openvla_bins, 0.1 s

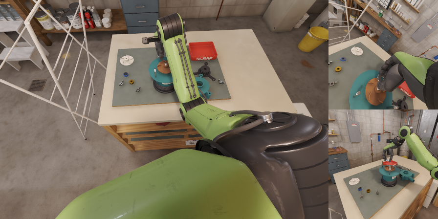R -18 -262 651, -1 42 91, -19 -89 41, 24, tips 16 25 124, 23 63 126, 7 64 125, -10 42 57. Base. Head -24 63. Camera 695, 0 -45 -89

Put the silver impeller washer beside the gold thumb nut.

111 127 128 128 122 118 24 128 128 128 128 128 128 128 128 128 128 128 128 128 128 128 128 128
